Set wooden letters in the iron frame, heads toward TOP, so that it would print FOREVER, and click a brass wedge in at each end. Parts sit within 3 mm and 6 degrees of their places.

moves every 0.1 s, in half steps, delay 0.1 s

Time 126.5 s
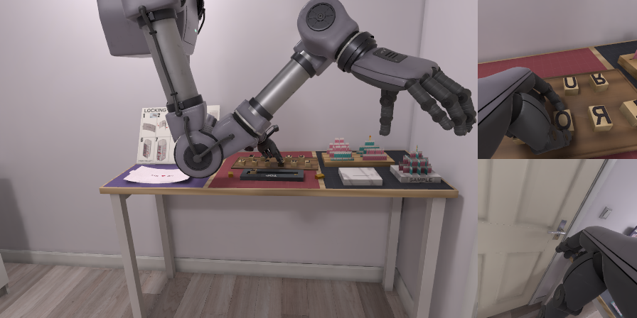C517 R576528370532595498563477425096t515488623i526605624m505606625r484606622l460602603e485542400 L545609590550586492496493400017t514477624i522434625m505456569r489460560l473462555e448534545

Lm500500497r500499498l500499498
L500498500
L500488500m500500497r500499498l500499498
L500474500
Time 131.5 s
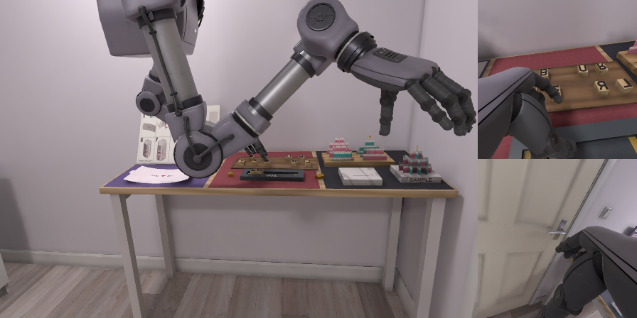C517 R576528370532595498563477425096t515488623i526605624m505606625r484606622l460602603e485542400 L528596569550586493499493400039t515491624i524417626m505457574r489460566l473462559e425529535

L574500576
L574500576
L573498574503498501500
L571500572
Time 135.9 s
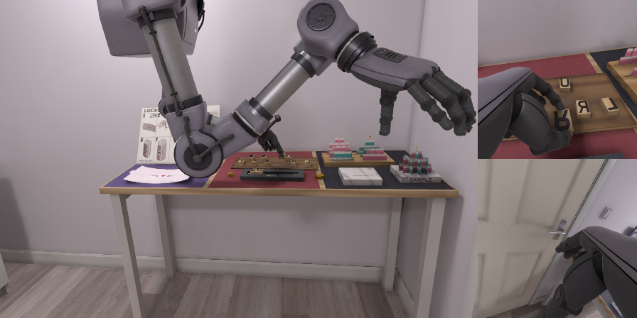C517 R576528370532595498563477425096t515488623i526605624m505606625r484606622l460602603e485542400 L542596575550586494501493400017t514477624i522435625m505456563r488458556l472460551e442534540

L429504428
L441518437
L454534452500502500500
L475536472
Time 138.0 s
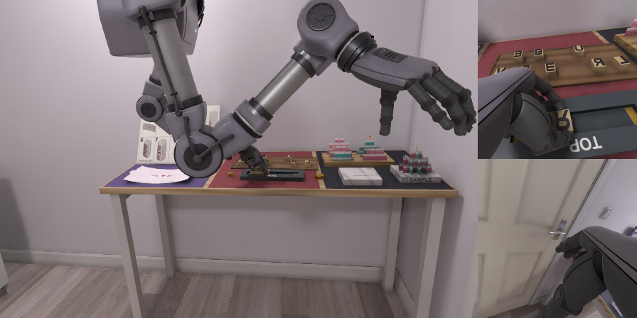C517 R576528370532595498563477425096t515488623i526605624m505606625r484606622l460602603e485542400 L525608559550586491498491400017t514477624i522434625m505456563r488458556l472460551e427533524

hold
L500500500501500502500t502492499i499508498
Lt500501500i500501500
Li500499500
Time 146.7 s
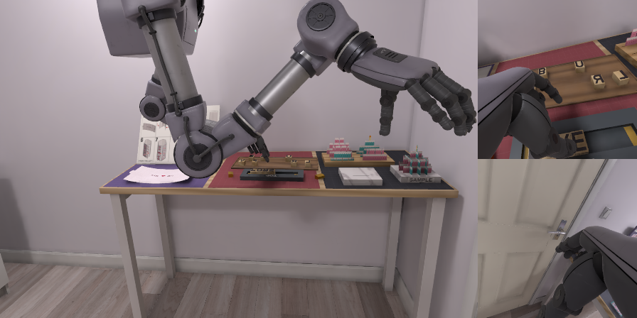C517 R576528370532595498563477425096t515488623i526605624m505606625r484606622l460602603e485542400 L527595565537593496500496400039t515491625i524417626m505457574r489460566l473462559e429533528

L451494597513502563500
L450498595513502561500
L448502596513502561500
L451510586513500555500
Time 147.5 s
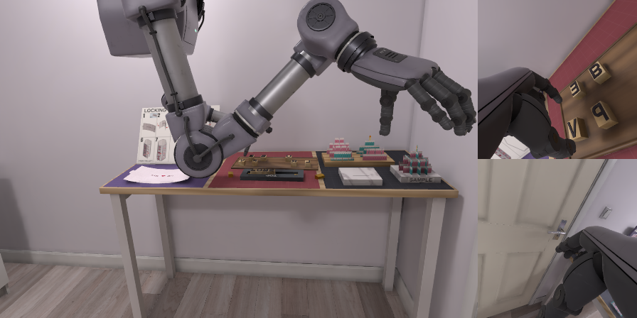C517 R576528370532595498563477425096t515488623i526605624m505606625r484606622l460602603e485542400 L506598598468594510496509400039t515490625i524417626m505457574r489460566l473462559e443529551

hold
hold
hold
L496512499502506499500i500501500
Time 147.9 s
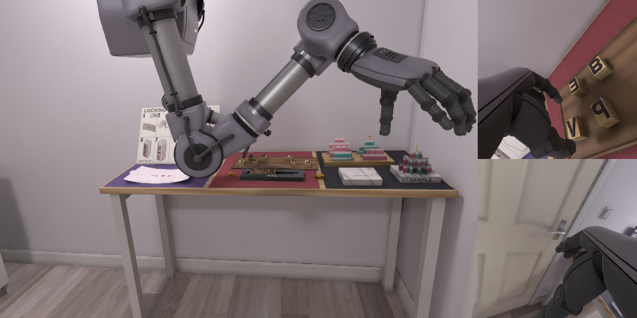C517 R576528370532595498563477425096t515488623i526605624m505606625r484606622l460602603e485542400 L505600598468594510496509400039t515490625i524417626m505457574r489460566l473462559e443530550

L490524501501510502500t500497500i499505500
L484532501501508502500t500493500i499508500
L486532502500506500500t500490500i499510500
L490528501t500491500i499510500
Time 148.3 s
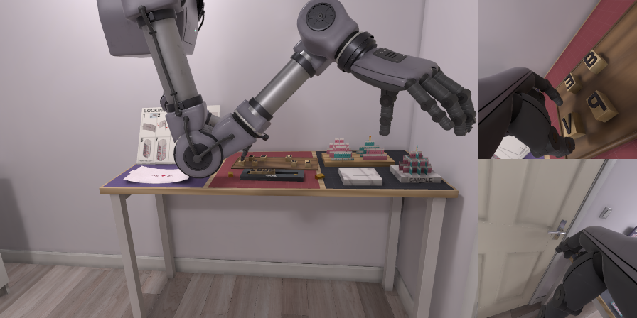C517 R576528370532595498563477425096t515488623i526605624m505606625r484606622l460602603e485542400 L503605599468594512490509401031t515486625i523423626m505457574r489460566l473462559e442530549

L492520502t500491500i499506500
Lt500492500i499506500
L498506501t501498499i500505499
L500502500t501493498i499512497m500500498r500500498l500500499
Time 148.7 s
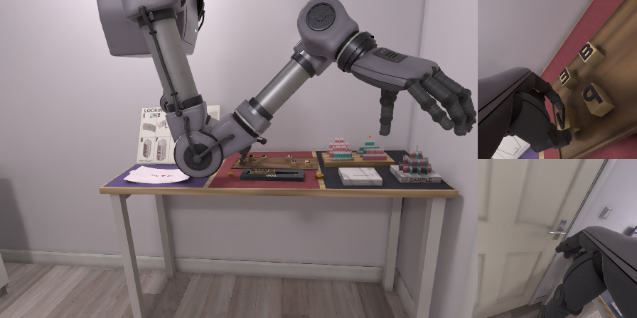C517 R576528370532595498563477425096t515488623i526605624m505606625r484606622l460602603e485542400 L502608599468594512489509401018t514477625i522431626m505457574r489460566l473462559e442531547

Lt502486496i499517495m500500497r500500497l500500497
Lt502483496i499517495m500500497r500500497
Lt502482496i499517495m500500497r500500497l500500498
Lm500500497r500500497l500500498
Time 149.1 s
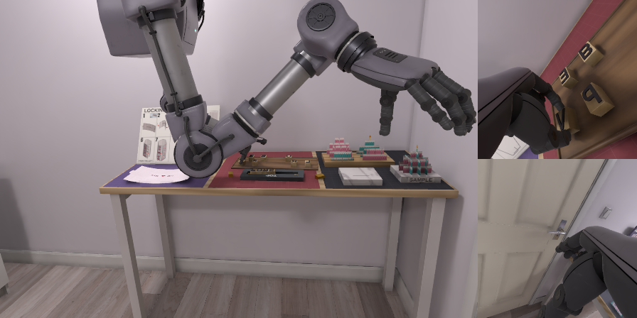C517 R576528370532595498563477425096t515488623i526605624m505606625r484606622l460602603e485542400 L502608599468594512489509401016t514477624i522434625m505457571r489460563l473462556e442531547

Lm500500497r500500497l500500498
Lm500500497r500499497l500500498
hold
L500498500t504483496m500500497r500499497l500499498
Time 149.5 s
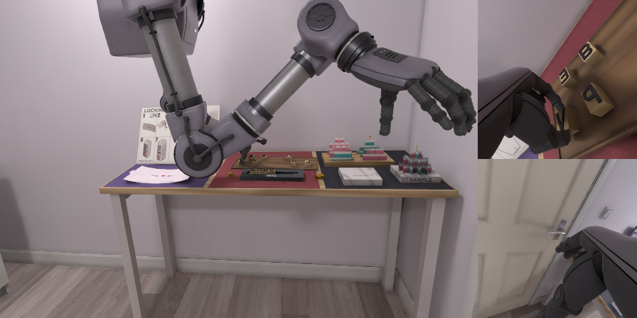C517 R576528370532595498563477425096t515488623i526605624m505606625r484606622l460602603e485542400 L502608599468594512489509401016t513477624i522434626m505457567r488459559l473462554e442531547

L500486500
L500468500500502500500
L505442496497510503500m500499498r500499499l500499499
L513430490490522507500
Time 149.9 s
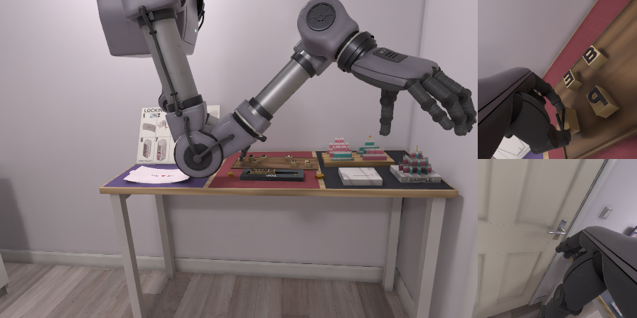C517 R576528370532595498563477425096t515488623i526605624m505606625r484606622l460602603e485542400 L502604599468594513488509401016t514477624i522434626m505457564r488458556l473461552e441530549

L524446478481542514500
L530478470476556518500m500499499l500499499
L535496464474566518500
L535500466476568516500
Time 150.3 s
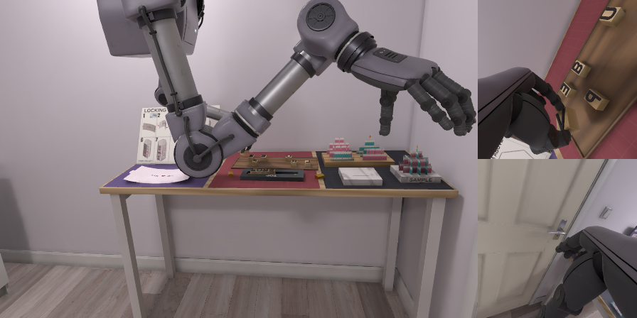C517 R576528370532595498563477425096t515488623i526605624m505606625r484606622l460602603e485542400 L507595594462592511458494410017t514477624i522434626m505455562r488457556l472460551e436524555

L532502469476566512500
L530502468477564507500
L527502471476564505500
L527502471476564503500
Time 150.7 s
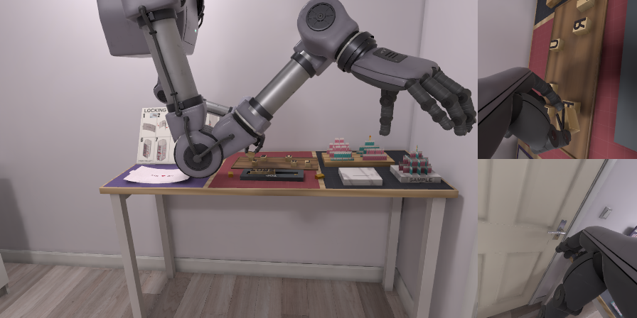C517 R576528370532595498563477425096t515488623i526605624m505606625r484606622l460602603e485542400 L513595587461591515422476442017t514477624i522434626m505455562r488457556l472460551e435521559

L525500473477562501500
L525500471479562498500
L525500471478564496500
L525500471478564496500
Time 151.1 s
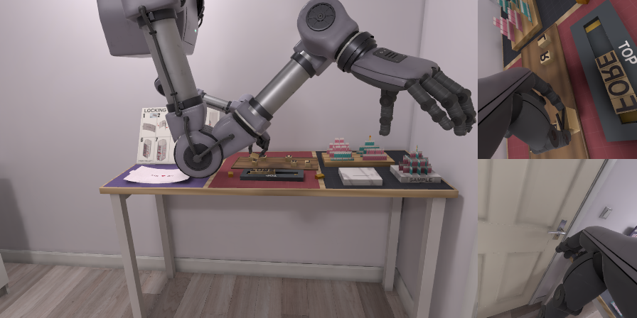C517 R576528370532595498563477425096t515488623i526605624m505606625r484606622l460602603e485542400 L519596581468593517406470486017t514477624i522434626m505455562r488457556l472460551e435515566

L523500472479564494500
L526500469481568491500
L525500467482568489500
L527500466481570487500
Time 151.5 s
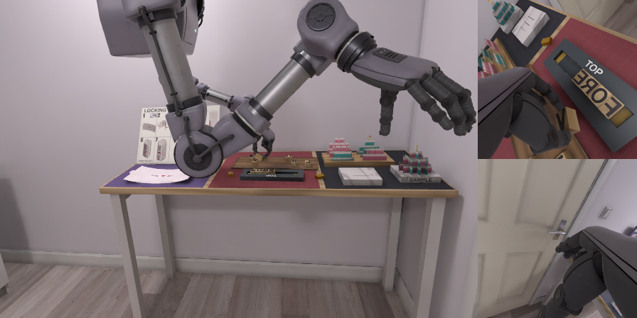C517 R576528370532595498563477425096t515488623i526605624m505606625r484606622l460602603e485542400 L524596575480596517409475534017t514477624i522434626m505455562r488457556l472460551e438510572

L529500464482572483500
L529500464485570478500
L528500462486572475500
L529500464487570473500
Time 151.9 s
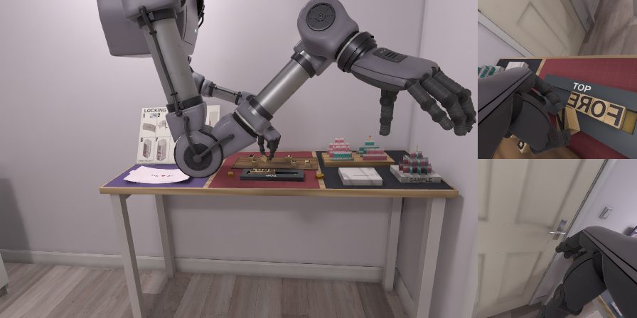C517 R576528370532595498563477425096t515488623i526605624m505606625r484606622l460602603e485542400 L531596567501599511436492576017t514477624i522434626m505455562r488457556l472460551e444509576

L529500464489568472500
L527504464489566470500
L525516467489562472500
L523528474492554473500
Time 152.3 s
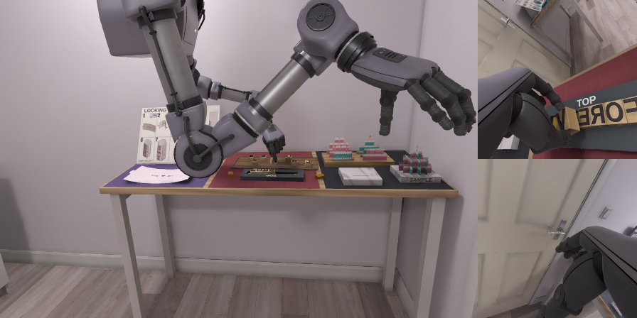C517 R576528370532595498563477425096t515488623i526605624m505606625r484606622l460602603e485542400 L537596559524597498478508597017t514477624i522434626m505455562r488457556l472460551e451514574

L515536481495534483500
L506536492498514492500
L501524497499504498500
hold
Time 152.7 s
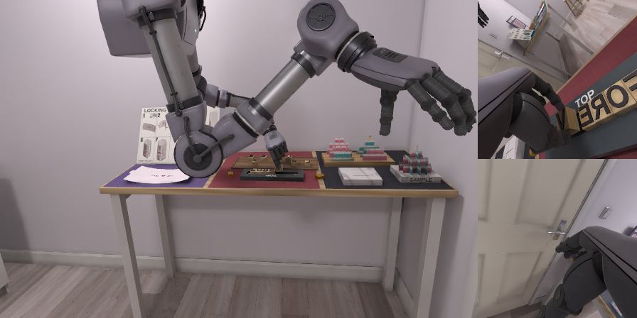C517 R576528370532595498563477425096t515488623i526605624m505606625r484606622l460602603e485542400 L540603555533594489500512599017t514477624i522434626m505455562r488457556l472460551e459522567

hold
hold
L498500501501500502500
L499502503501502504500t505482496
L499506503501502504500
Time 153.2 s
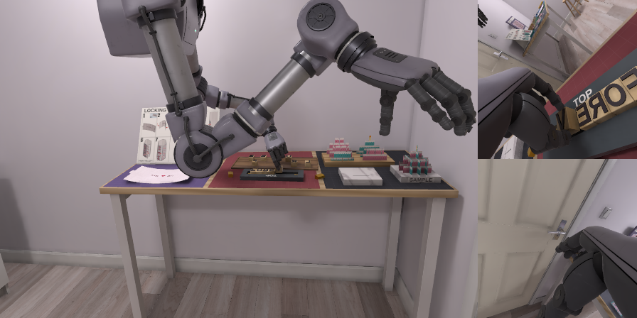C517 R576528370532595498563477425096t515488623i526605624m505606625r484606622l460602603e485542400 L540604555532594489500512599017t514477624i522434626m505455562r488457556l472460551e459523566

L498508501501502504500
L496510501
L498510501
L498510501t502483496
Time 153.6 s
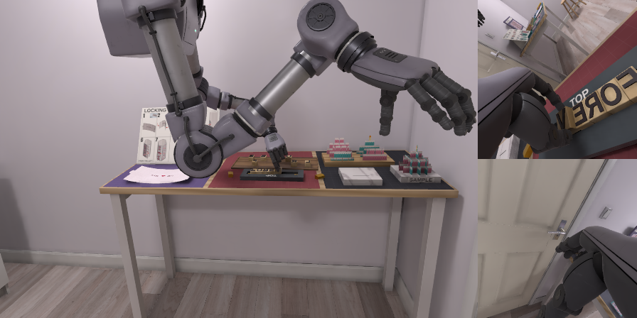C517 R576528370532595498563477425096t515488623i526605624m505606625r484606622l460602603e485542400 L539605555530595489501511599017t515477624i522434626m505455562r488457556l472460551e461524564

L498508501
L498506501
L500506500
L500506500
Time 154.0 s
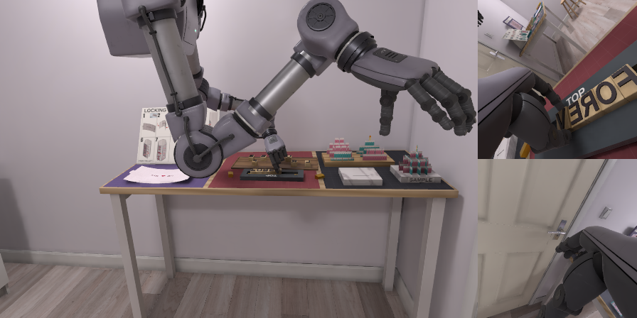C517 R576528370532595498563477425096t515488623i526605624m505606625r484606622l460602603e485542400 L539607556530595489501511599017t514476624i522434626m505455562r488457556l472460551e461525564

hold
hold
L498502501499500498500t502492498i499509497
Lt501500500i500501500
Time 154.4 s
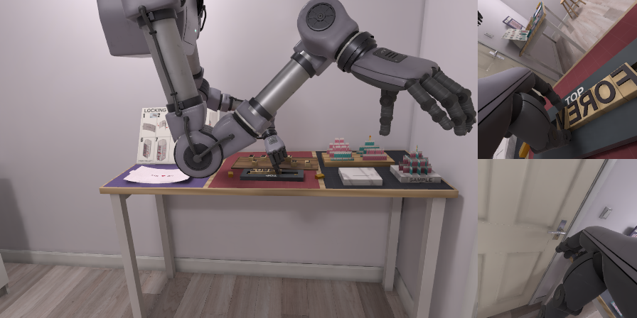C517 R576528370532595498563477425096t515488623i526605624m505606625r484606622l460602603e485542400 L539607556530595489501511599017t514476624i522434626m505455562r488457556l472460551e461525563

L498502501499500498500t500501500i500499500
hold
Lt501502500i500500499
hold
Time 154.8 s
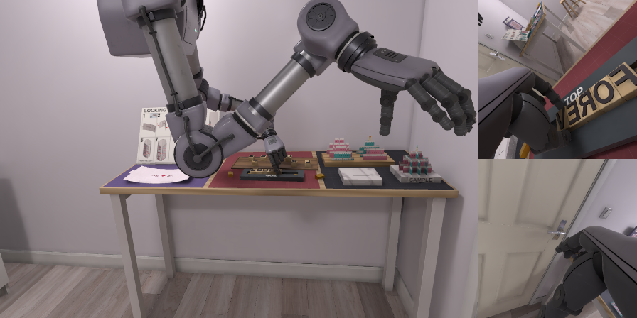C517 R576528370532595498563477425096t515488623i526605624m505606625r484606622l460602603e485542400 L539608556531594489501511599019t514477624i522431626m505455562r488457556l472460551e461525564

L502498499t501507501i500496500m500500501
L502494499501500502500t502511500i501491500m500501505r500502505l500501504
L500486500t501515500i501488500m500501506r500501505l501503505
L501472502501498502500t501512500i501489500m500500506r500501505l501502506
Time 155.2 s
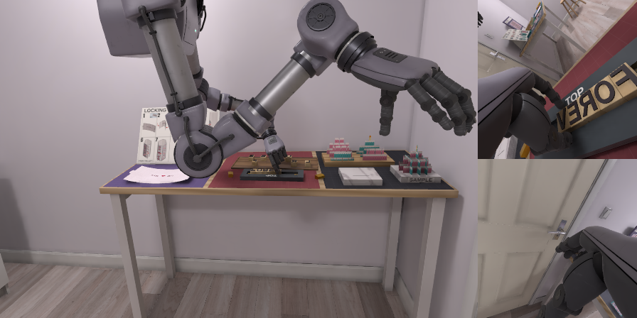C517 R576528370532595498563477425096t515488623i526605624m505606625r484606622l460602603e485542400 L539607556531595489501511599027t515483624i523427626m505455564r488458557l472460552e461525564

L499450509500490500500t500505500i501494500m500500506r500501505l500501504
L495436516500478500500t500499500m500501505r500501505l500500503
L487448527500458500500m500501504
L485472534499440498500l500500501
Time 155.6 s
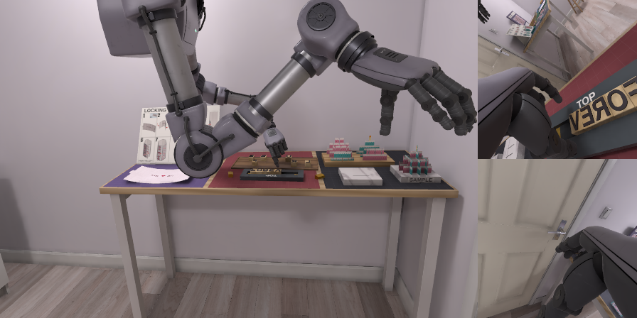C517 R576528370532595498563477425096t515488623i526605624m505606625r484606622l460602603e485542400 L539598557531595492494511599041t515492624i524416626m505456572r489460564l473462558e455518571

L483490541499430498500
L482500543499428498500
L484502543502432499500
L485502540502434499500
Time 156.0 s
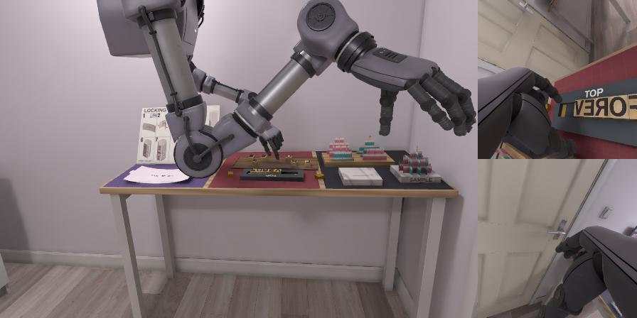C517 R576528370532595499563477425096t515488623i526605624m505606625r484606622l460602603e485542400 L535594566531595506450511586039t515491624i524416626m505457574r489460566l473462559e444504580

L488500537501438497500
L488500535501442497500
L489500533501446497500
L489502533504446499500
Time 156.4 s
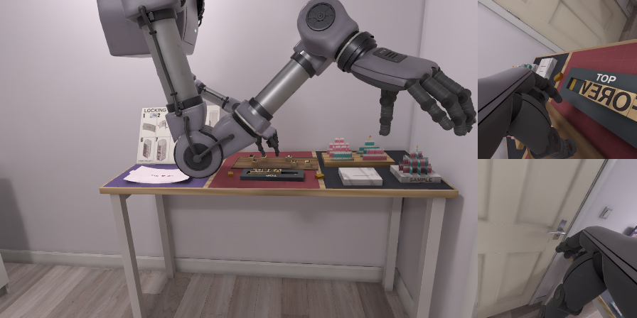C517 R576528370532595498563477425096t515488623i526605624m505606625r484606622l460602603e485542400 L533594574525595519418510557039t515491624i524416626m505457574r489460566l473462559e435505575

L487504533504446499500
L488504535504444499500
L489504539502440499500
L490502541502434499500
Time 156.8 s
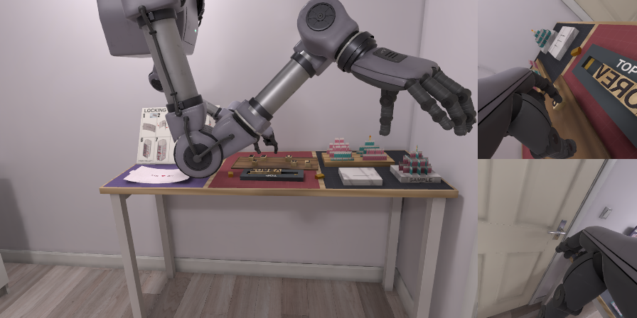C517 R576528370532595498563477425096t515488623i526605624m505606625r484606622l460602603e485542400 L530594581516595528403510523039t515491624i524416626m505457574r489460566l473462559e429511567

L488502543502432499500
L487500546502428499500
L488500548502428499500
L486500548503426501500
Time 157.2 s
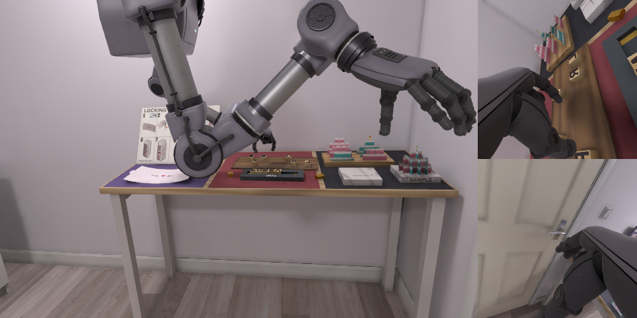C517 R576528370532595498563477425096t515488623i526605624m505606625r484606622l460602603e485542400 L527594590502594533403510476039t515491624i524416626m505457574r489460566l473462559e430515563

L485500547501428502500
L485500547501428502500
L485500547501428502500
L483502547501428504500
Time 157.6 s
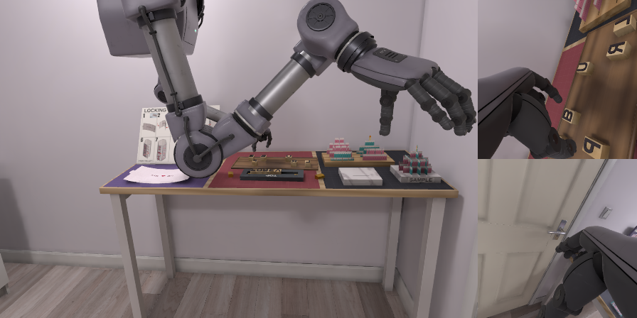C517 R576528370532595498563477425096t515488623i526605624m505606625r484606622l460602603e485542400 L523594600485594529428510432039t515491624i524416626m505457574r489460566l473462559e436522559

L484502549501428504500
L483506547501428502500
L481512546499432503500
L480520538499444503500
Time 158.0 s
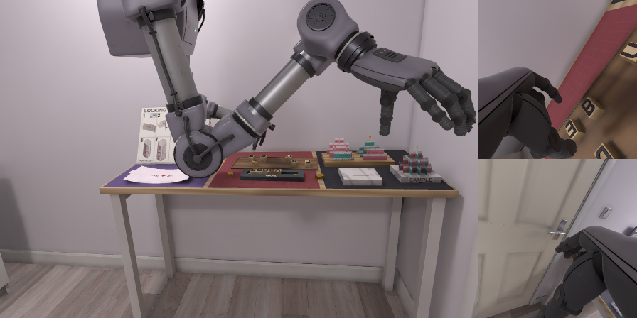C517 R576528370532595498563477425096t515488623i526605624m505606625r484606622l460602603e485542400 L520594610472594519470510405039t515491624i524416626m505457574r489460566l473462559e449527558

L483526526501464502500
L485528513501480502500
L490520503
hold
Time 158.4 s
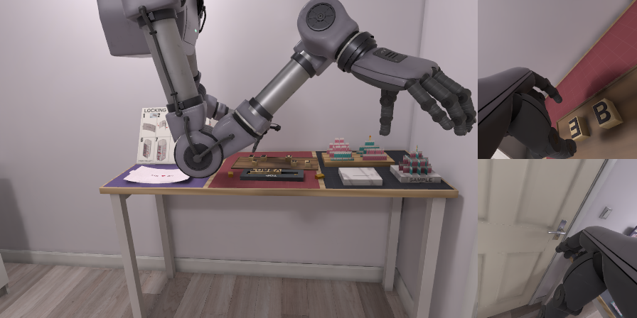C517 R576528370532595498563477425096t515488623i526605624m505606625r484606622l460602603e485542400 L516599615467594509499509400039t515491624i524416626m505457574r489460566l473462559e459529557

hold
L498502501t500501500
L497512503t500497500i500504500
L493522504t499494500i499507500
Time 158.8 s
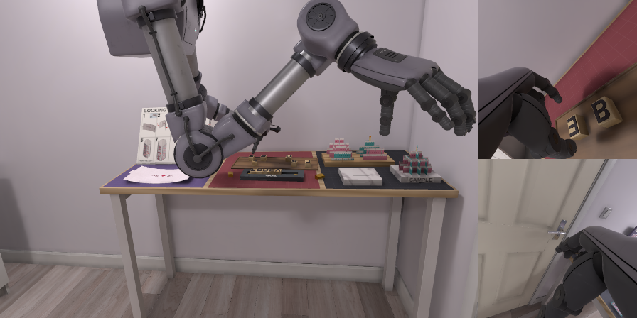C517 R576528370532595498563477425096t515488623i526605624m505606625r484606622l460602603e485542400 L515600615467594509499509400039t515491624i524416626m505457574r489460566l473462559e459530556

L490530503t500491500i499510500
L488532502499500498500t500490500i499510500
L490528501t500491500i499511500
L494518500t500492500i500505500
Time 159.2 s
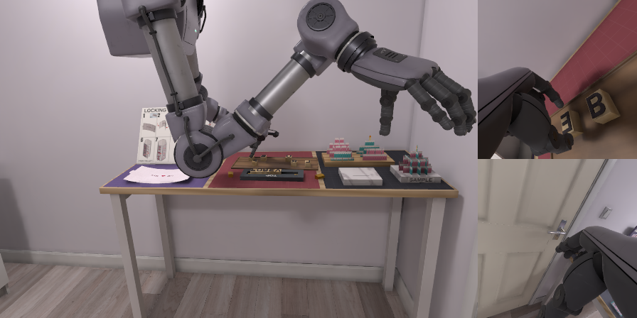C517 R576528370532595498563477425096t515488623i526605624m505606625r484606622l460602603e485542400 L513607616467594509499509400023t515481624i523428626m505457574r489460566l473462559e460531554

L498508501t500499500
L498504501t501496499i500507498m500500499r500500499
Lt501490498i499515496m500500497r500500497l500500498
Lt501485496i498517494
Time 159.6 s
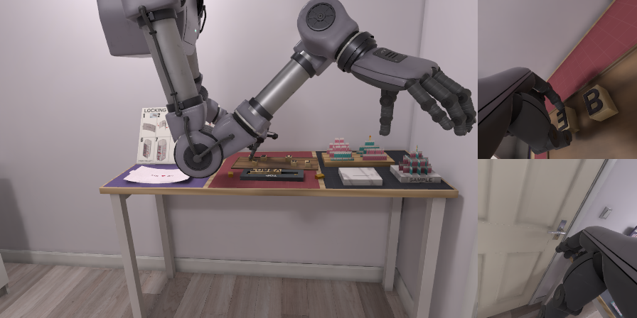C517 R576528370532595498563477425096t515488623i526605624m505606625r484606622l460602603e485542400 L513608616467594509499509400018t515478624i522433625m505457574r489460565l473462559e461531554

Li499515495m500500497r500500497l500500497
Lt503483496i499516495m500500497r500500497
Lm500500497l500500498
Lm500500497r500500497l500500498
hold
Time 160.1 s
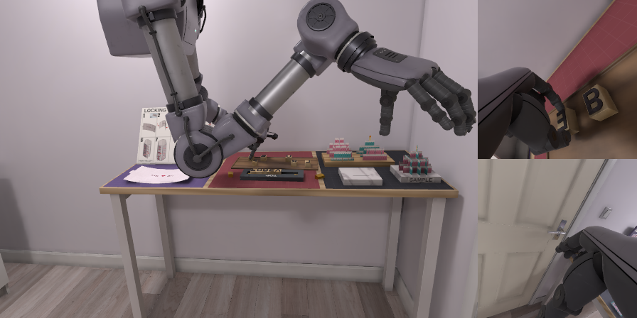C517 R576528370532595498563477425096t515488623i526605624m505606625r484606622l460602603e485542400 L513608616467594509499509400017t514477624i522435625m505457569r489460561l473462556e461531554

Lm500500497r500499497l500499498
L500498500
L500486500m500500497r500499498l500499498
L502470499
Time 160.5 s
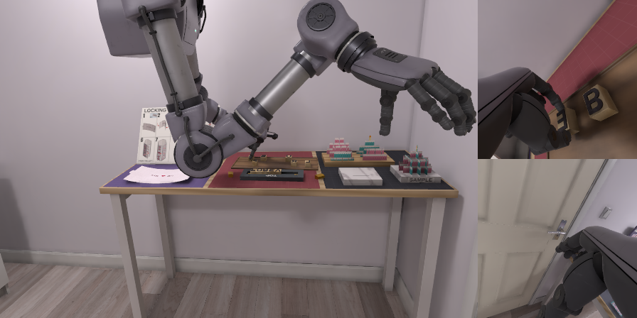C517 R576528370532595498563477425096t515488623i526605624m505606625r484606622l460602603e485542400 L513608616467594509500509400017t514477624i522435625m505457565r488459557l473461553e460531554

L506450494500512500500
L511440480498526501500m500499499r500499499l500499499
L515452466498548501500
L522476456500562500500
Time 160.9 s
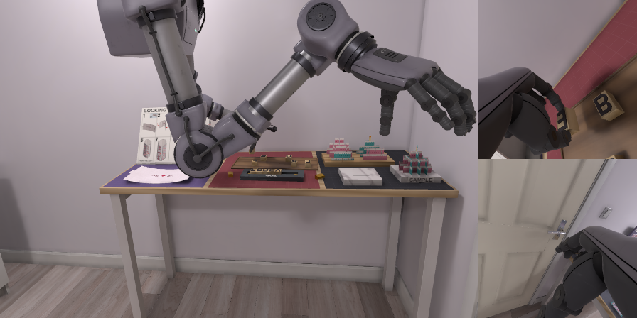C517 R576528370532595498563477425096t515488623i526605624m505606625r484606622l460602603e485542400 L514598613469594512487509401017t514477624i522435625m505456563r488458556l472461552e454528558

L526492448500570500500
L526500448500572500500
L526500450499572498500
L524502449499572498500
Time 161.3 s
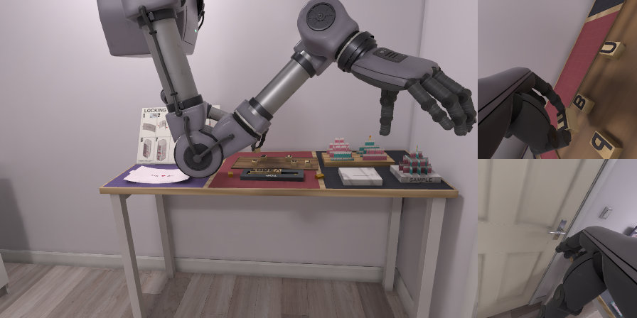C517 R576528370532595498563477425096t515488623i526605624m505606625r484606622l460602603e485542400 L520596604478594526442509419017t514477624i522435625m505456563r488457555l472460551e441525557

L526502448497574499500
L524502451498572501500
L525500452499572498500
L523502451499572498500
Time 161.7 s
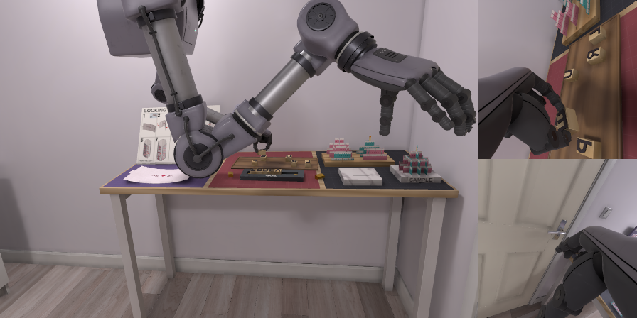C517 R576528370532595498563477425096t515488623i526605624m505606625r484606622l460602603e485542400 L525596594493594534410508458017t514477624i522435625m505456563r488457555l472460551e433520559

L523502451497574499500
L525500452497572499500t504482496m500499500
L526500454497570499500
L523500459498566501500
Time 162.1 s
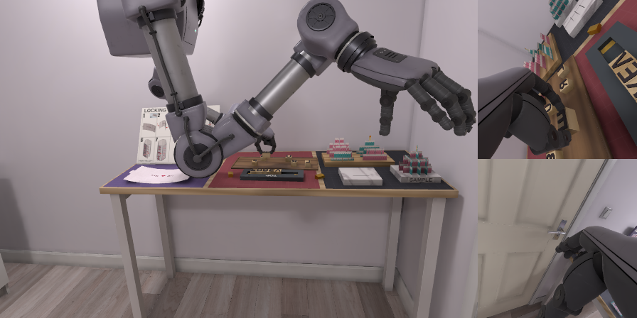C517 R576528370532595498563477425096t515488623i526605624m505606625r484606622l460602603e485542400 L531596584511594532401509507017t514477624i522434625m505455563r488457555l472460551e430516562

L524500461498564501500
L522500462500562500500
L522500457498564501500
L520502458498564501500
